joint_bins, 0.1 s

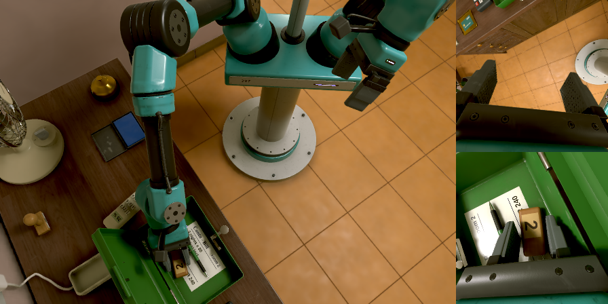R joints 8 46 83 34 10 112, 789 -319 27, 68 26 -69, 36 -93 1, 40. L joints -40 8 110 -15 45 135, 483 27 393, 36 -38 -85, -93 -6 -37, 94. Camera 867 -181 936, -39 -3 -92, -6 100 0

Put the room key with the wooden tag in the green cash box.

128 128 128 128 128 128 129 128 128 128 128 128 128 255
